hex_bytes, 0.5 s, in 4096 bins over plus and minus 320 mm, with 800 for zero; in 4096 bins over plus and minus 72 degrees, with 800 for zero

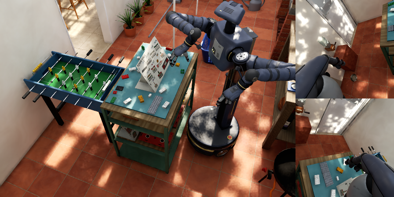R 143 1118 1269, 0 100 0, -95 0 -30, 96, tips 15 -12 123, 21 106 124, 4 106 125, -13 107 122, -28 104 102. L 396 1158 940, 0 100 0, 95 0 30, 96, tips 15 12 123, 24 -105 124, 6 -106 125, -10 -40 69, -22 -38 63. Base. Camera 2437, -5 76 65, 100 7 0

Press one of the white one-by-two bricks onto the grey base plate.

77D75C7848008008000008008008008008008008008008008008008008008008008CF77B7DB80080184848880178580880287C8068028728008058017F78047FD7EE800800800
